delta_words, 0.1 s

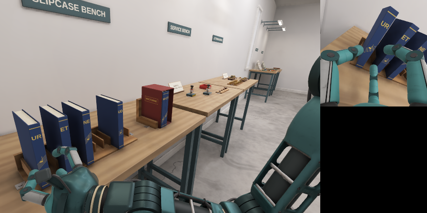R -242 274 320, -79 0 62, 62 0 79, 47, tips 0 -32 152, 27 16 153, -28 16 153. Base. Camera 377, 2 32 95, 100 -5 0

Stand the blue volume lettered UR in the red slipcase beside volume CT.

R left 3 away 3 open 1t500501500i500500500m500500500
